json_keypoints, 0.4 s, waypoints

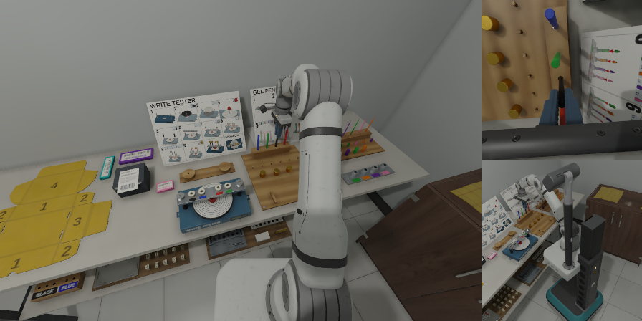R 695 -31 979, -1 0 -100, 97 26 -1, 9. Base. Camera 3 150 1544, 68 0 -74, 0 -100 0
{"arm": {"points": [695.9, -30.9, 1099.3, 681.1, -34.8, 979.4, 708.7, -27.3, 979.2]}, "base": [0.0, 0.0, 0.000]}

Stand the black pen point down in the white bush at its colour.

{"arm": {"points": [689.7, -25.0, 1156.7, 677.3, -28.6, 1036.7, 702.3, -21.8, 1036.7]}, "base": [-0.2, 0.0, 0.000]}
